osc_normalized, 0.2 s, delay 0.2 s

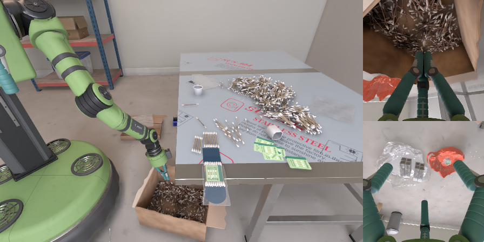R 530 -22 786, 0 0 -100, 0 100 0, 102. L 391 384 167, 36 3 -93, -36 93 -11, 3. Camera 826 19 881, -55 61 -57, 76 65 -3

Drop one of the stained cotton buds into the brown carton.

[0.000, 0.000, 0.000, 0.000, 0.000, 0.000, -1.00, -0.001, -0.001, -0.003, 0.000, 0.000, 0.000, 1.00]
